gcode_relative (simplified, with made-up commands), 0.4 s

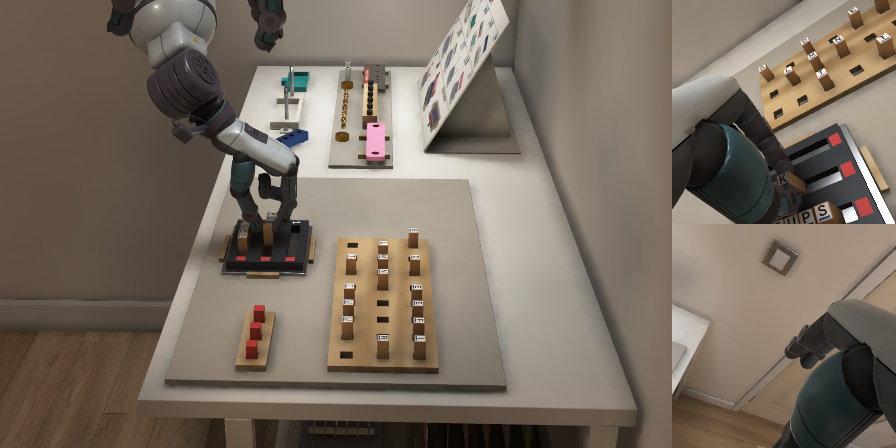R 669 -182 522, 0 0 -100, 100 0 0, 119, tips 21 -14 152, 30 130 154, 6 130 155. L 587 311 67, 0 1 -100, -96 -27 0, 2, tips 22 -42 152, 25 -72 155, 9 -55 79. Camera 984 -1036 768, -19 87 -45, 98 21 -1

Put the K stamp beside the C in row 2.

T2 G91 G1 X-0.7 Y3.8 Z-7.9 A0.0 B0.0 C0.0 S0.2
